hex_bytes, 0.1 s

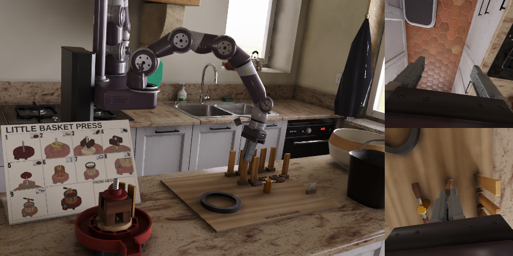R 267 495 1489, -18 98 -10, -49 0 87, 8. L -355 270 2092, 0 100 0, -50 0 87, 94. Base. Camera 623, 2 26 97, 100 -10 0

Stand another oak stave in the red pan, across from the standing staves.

8107FB7A8800800800FFF800800800800800800000800800800
